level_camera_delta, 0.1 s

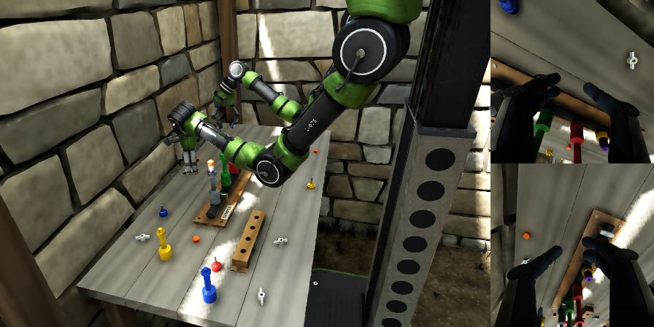R -107 521 1264, 1 100 0, 99 -1 15, 30, tips 0 -24 145, 12 23 146, -12 23 146. L -221 574 995, 0 100 -2, -14 2 99, 34, tips 0 25 145, 12 -26 146, -12 -25 146. Base. Camera 1476, -2 50 87, 100 5 0

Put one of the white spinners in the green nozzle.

R494503499500500501499t500500500i500500500m500499499 L467502437501497500496t500498500i500502500m500502500 B500500500
